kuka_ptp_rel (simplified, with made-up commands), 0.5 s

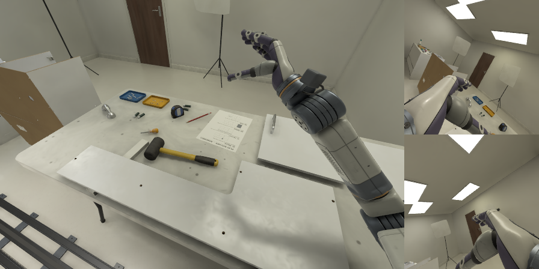R joints 46 38 -28 123 18 -32 90, 580 -89 439, 50 86 -10, 66 -31 68, 96, tips 15 -12 123, 21 106 124, 4 106 125, -13 107 122, -28 104 102. L joints 5 37 80 126 82 -88 50, 336 517 383, 79 -55 -27, -61 -73 -30, 96, tips 15 12 123, 21 -106 124, 4 -106 125, -13 -107 122, -28 -104 102. Torso joints 586. Base. Head 1 41. Camera 134 1 566, 75 1 -66, 1 -100 0

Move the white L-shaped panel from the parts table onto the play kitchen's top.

R: PTP_REL {A1 -22.06, A2 10.40, A3 17.08, A4 -1.32, A5 -2.61, A6 24.58, A7 -18.10}
L: PTP_REL {A1 0.01, A2 0.07, A3 -0.02, A4 -0.04, A5 0.00, A6 0.00, A7 0.04}
